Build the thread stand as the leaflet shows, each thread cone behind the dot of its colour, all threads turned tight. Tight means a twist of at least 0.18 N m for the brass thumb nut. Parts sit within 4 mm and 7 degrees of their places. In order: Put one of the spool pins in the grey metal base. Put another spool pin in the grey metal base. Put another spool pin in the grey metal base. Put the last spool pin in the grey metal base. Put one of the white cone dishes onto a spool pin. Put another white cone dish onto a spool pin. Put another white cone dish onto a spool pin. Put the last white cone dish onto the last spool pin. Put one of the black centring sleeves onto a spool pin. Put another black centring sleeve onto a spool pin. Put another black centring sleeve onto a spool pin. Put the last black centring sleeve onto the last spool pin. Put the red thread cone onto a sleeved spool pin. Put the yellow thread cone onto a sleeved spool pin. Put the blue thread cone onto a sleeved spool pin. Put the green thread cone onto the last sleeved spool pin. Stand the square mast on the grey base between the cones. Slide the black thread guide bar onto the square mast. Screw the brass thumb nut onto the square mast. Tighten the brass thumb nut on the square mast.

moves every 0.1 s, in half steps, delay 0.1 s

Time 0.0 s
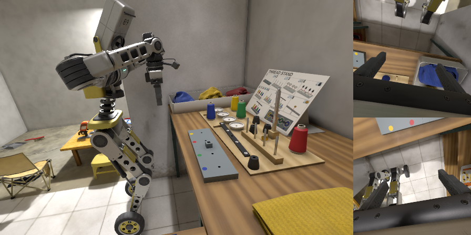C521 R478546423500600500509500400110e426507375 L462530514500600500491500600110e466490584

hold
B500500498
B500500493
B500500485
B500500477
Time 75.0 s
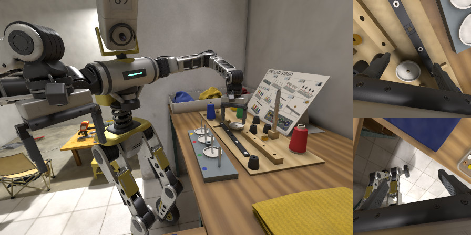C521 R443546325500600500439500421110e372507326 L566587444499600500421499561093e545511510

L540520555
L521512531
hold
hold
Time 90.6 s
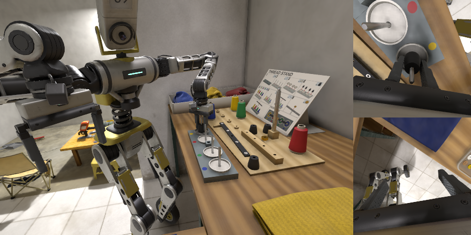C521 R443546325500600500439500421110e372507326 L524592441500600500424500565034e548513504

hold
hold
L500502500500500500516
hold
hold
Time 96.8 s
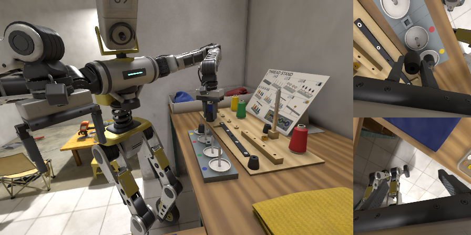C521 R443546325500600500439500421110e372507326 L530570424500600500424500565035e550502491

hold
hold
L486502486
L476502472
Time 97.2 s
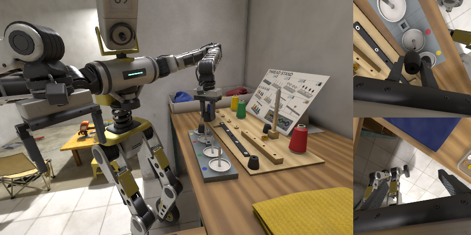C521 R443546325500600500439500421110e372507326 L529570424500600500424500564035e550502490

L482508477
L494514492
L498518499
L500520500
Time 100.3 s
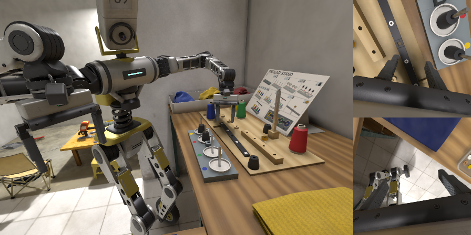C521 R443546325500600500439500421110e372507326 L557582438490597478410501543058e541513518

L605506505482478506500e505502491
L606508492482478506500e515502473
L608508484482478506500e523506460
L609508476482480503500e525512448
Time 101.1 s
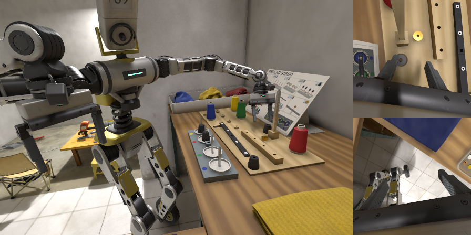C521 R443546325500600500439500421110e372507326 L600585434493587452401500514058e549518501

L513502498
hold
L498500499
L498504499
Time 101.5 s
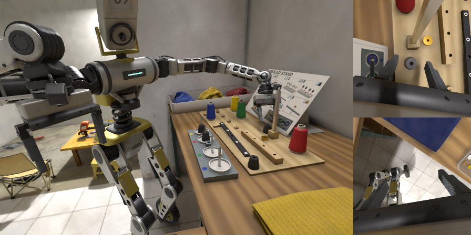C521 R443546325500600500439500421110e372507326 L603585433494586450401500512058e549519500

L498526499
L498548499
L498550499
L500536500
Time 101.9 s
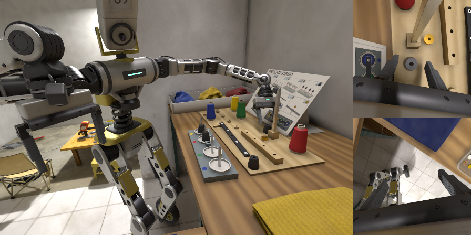C521 R443546325500600500439500421110e372507326 L603592433494587450401500512058e549522498

L500518500
hold
hold
L500500500500500500460
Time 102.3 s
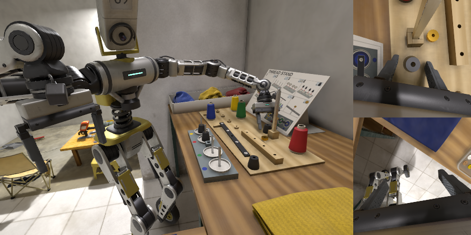C521 R443546325500600500439500421110e372507326 L603596433494587450401500512058e549524497

L500500500500500500460
L500500500500500500460
L500500500500500500490
L500500500500500500490
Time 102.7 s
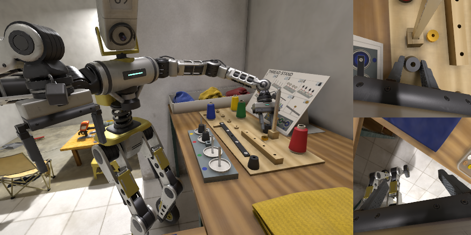C521 R443546325500600500439500421110e372507326 L603596433494587450401500512034e549524497

L500500500500500500490
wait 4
L496472499
L490442499
L466426500500502500500
L440430499
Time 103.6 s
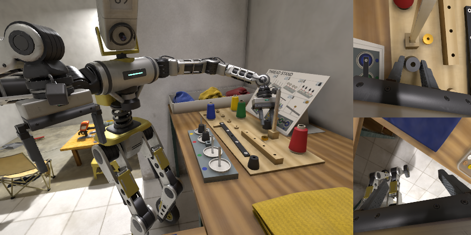C521 R443546325500600500439500421110e372507326 L600586433494587450401500513034e548519503

L416442497
Re500500500 L402458496500502500500e470474564
L394468492
L393470488
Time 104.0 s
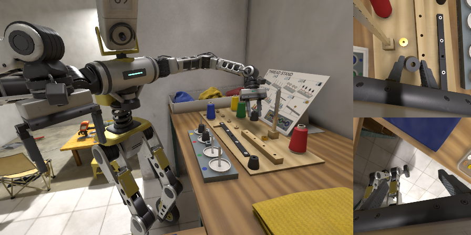C521 R443546325500600500439500421110e372507326 L580575432494587450401501513034e542513516

L392474479500504503500
L394476468
L400480455
L404486443500502500500
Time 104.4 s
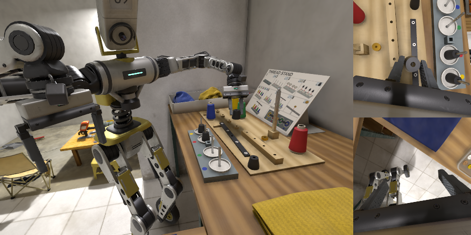C521 R443546325500600500439500421110e372507326 L558570425493587451401500515034e539512520

L412492431e527486455
L418496423499502502500e534480437
L424498420499502502500e537480419
L428500421500502500500
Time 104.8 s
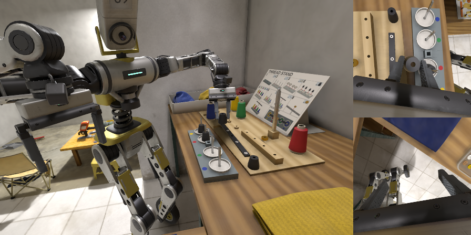C521 R443546325500600500439500421110e372507326 L540569410492587451401500517034e546509508

L437500432500502500500
L451498446
L473498470
hold
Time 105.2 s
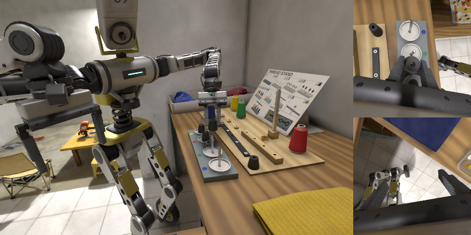C521 R443546325500600500439500421110e372507326 L529569398492587451402500518034e550507494

hold
L502500501
L500500497
L497500482
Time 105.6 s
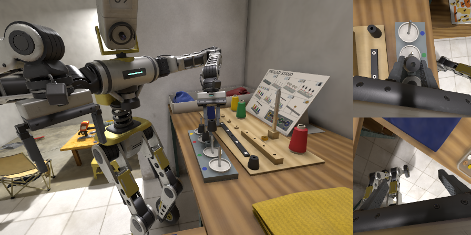C521 R443546325500600500439500421110e372507326 L529569398491587451402500517034e551507494

L496502465
L496506465
L495508475e503496471
L496512489499500502500
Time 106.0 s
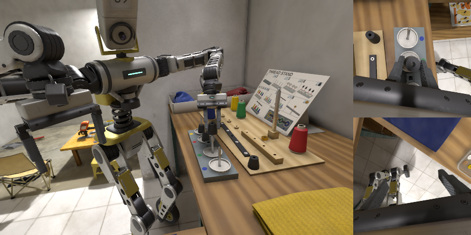C521 R443546325500600500439500421110e372507326 L528570391491587451402500518034e552507486

L500514497
L502520501
L502524501
L500534500
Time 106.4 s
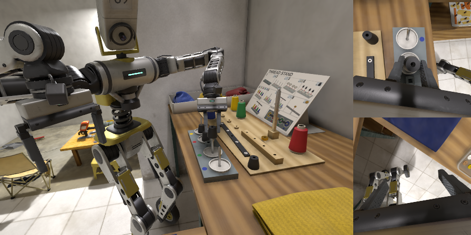C521 R443546325500600500439500421110e372507326 L528574391491586451402499517034e552509486

L500544500
L500558500
L502564501
L500556500e502520488
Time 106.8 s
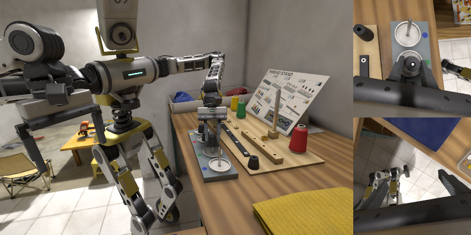C521 R443546325500600500439500421110e372507326 L528586391491587451402499517034e552515484

L500540500e501512490
L500520500e500510494
hold
hold
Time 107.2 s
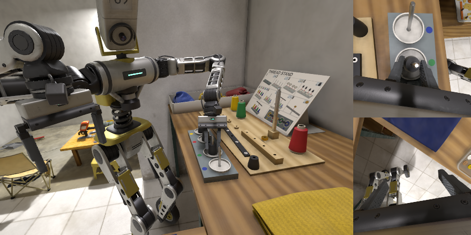C521 R443546325500600500439500421110e372507326 L528591391491586451402500518034e552517482

hold
L500500500500500500516
hold
hold
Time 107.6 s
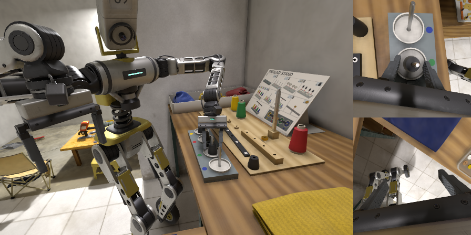C521 R443546325500600500439500421110e372507326 L528591391491586450402500517050e552517482

hold
L500476500503500500500
L502448501
L504428498503498500500
L508422496506496500500
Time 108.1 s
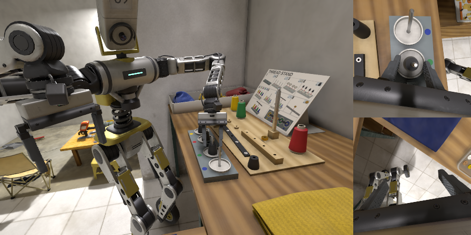C521 R443546325500600500439500421110e372507326 L528584391491587452401500517050e552512484

L523434485514492499500
L540454474521488500500e497458451
L557488464527484499500
L563518462530484499508
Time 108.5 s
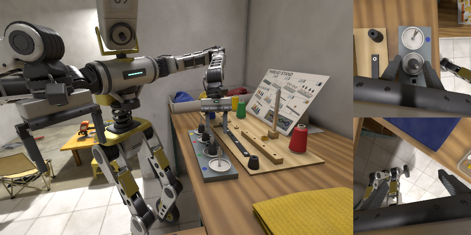C521 R443546325500600500439500421110e372507326 L535572387495592462401499510050e552504475

L565538460531484500500
L566542459528482500500
L569544459530482499500
L568542460528482498500
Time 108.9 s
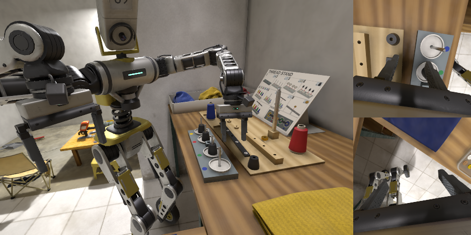C521 R443546325500600500439500421110e372507326 L549579379498598483400497497058e549508455

L558536465525484498500
L546528473520488498500
L526516485
hold
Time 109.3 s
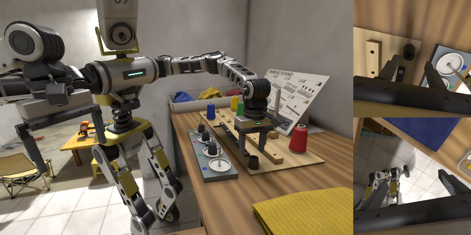C521 R443546325500600500439500421110e372507326 L559586372499600500401499487058e542515439

hold
hold
L503524503
L503548503
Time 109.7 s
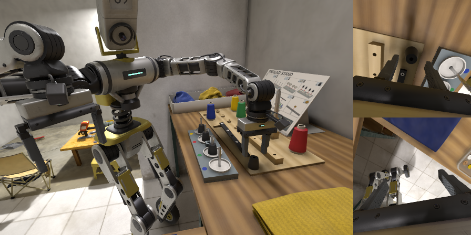C521 R443546325500600500439500421110e372507326 L560587371500600500401499487058e542516439

L502552501
L500538500
L500520500
hold
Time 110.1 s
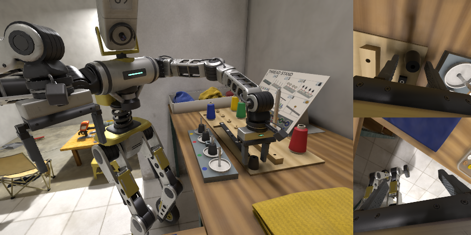C521 R443546325500600500439500421110e372507326 L560597372499600500401499487058e541520438

hold
L500500500501500498460
L500500500501500498460
L500500500500500500460
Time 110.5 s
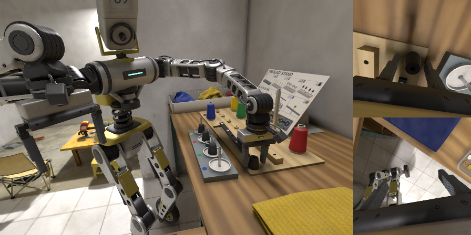C521 R443546325500600500439500421110e372507326 L560597372500600500401500487035e541520438

hold
hold
hold
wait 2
L497470500
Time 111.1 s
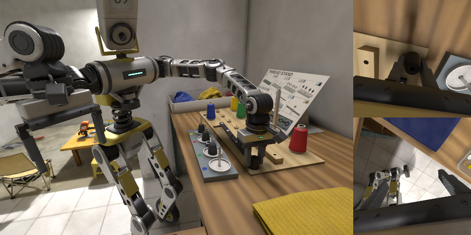C521 R443546325500600500439500421110e372507326 L560597372500600500401500487035e541520438

L492440501
L479418503
L461412506
L441412508500502500500
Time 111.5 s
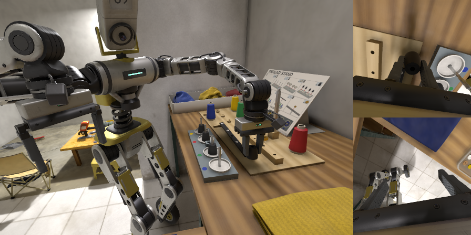C521 R443546325500600500439500421110e372507326 L556581373500600500401500487035e543511442

L426422511502504501500e503440521
L412442515502506501500e500448516
L407464514e498464512
L419492513502504501500e497482503
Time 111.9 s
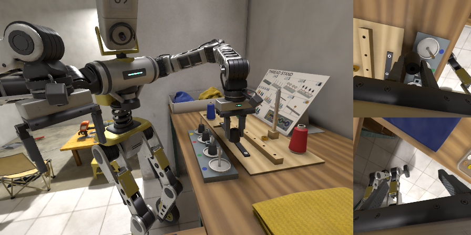C521 R443546325500600500439500421110e372507326 L538568375500600500401500490035e544500446

L440514509
L468516504
L489506501
hold
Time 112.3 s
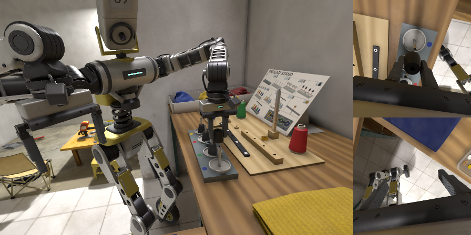C521 R443546325500600500439500421110e372507326 L530570377500600501400500491035e543499445

L500500500
L501502496
L501502480499500502500
L501504467497500503500
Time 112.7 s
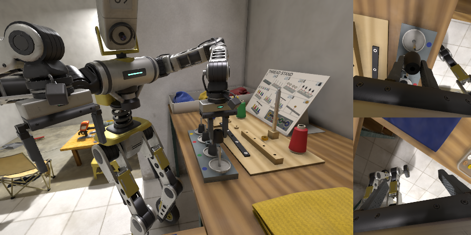C521 R443546325500600500439500421110e372507326 L530570375499600500400499491035e543500444

L502508473
L500514487
L503518497
L500522500
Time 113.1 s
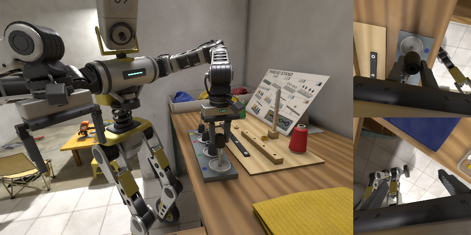C521 R443546325500600500439500421110e372507326 L530573371499600499400498491035e542502441

L500532500
L500544500
L500558500
L500566500
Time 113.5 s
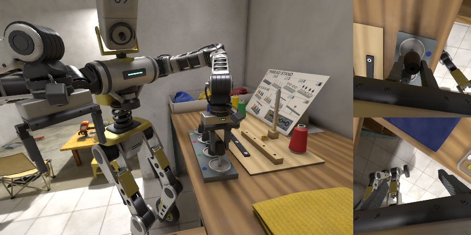C521 R443546325500600500439500421110e372507326 L530582371498600500400498491035e542507440

L500562500
L500548500
L500528500
hold
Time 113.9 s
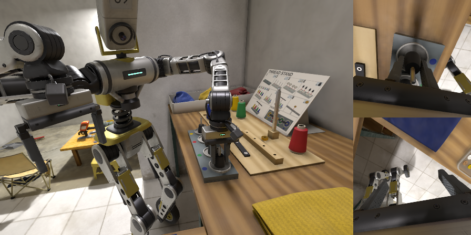C521 R443546325500600500439500421110e372507326 L530593371498600500400498491035e541513439

hold
L500500500500500500515
hold
hold
hold
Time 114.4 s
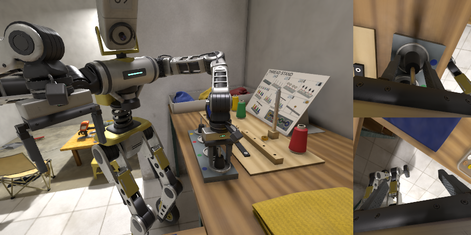C521 R443546325500600500439500421110e372507326 L530593371499600499400498491050e541513439

L500500500
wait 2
L500472500
L500444500498498499500
L506422500497494497500
L512414502497492497500
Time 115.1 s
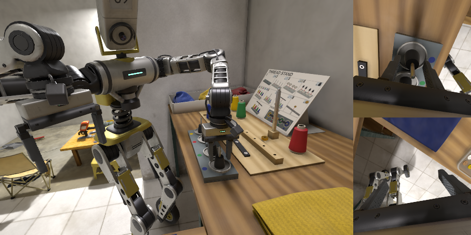C521 R443546325500600500439500421110e372507326 L530585371499600499401499490050e542507441

L532418506494486495500e507450526
L553432511492478494500e510458537
L574458515489472491500e513472540
L585480517486468491522
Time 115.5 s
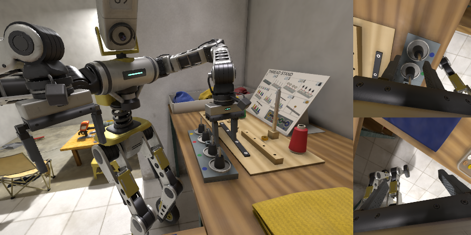C521 R443546325500600500439500421110e372507326 L539569373504600494403502477050e544499448

L591494519488468490500
L594500519488468490500
L592502518486468488500
L593502520486466488500
